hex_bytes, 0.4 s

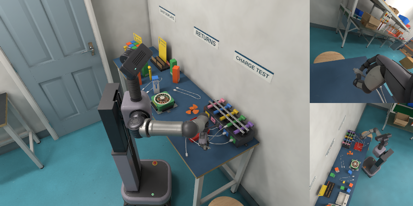R 239 1183 797, 30 94 -16, -47 0 -89, 3, tips 15 27 91, 15 48 92, 6 38 53, -8 35 48. Base. Camera 1260, -6 69 73, 100 9 0

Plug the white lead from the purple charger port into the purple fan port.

9A46CA73C92F7D1495FEF80080080080080080080080080080080C7F5800800800
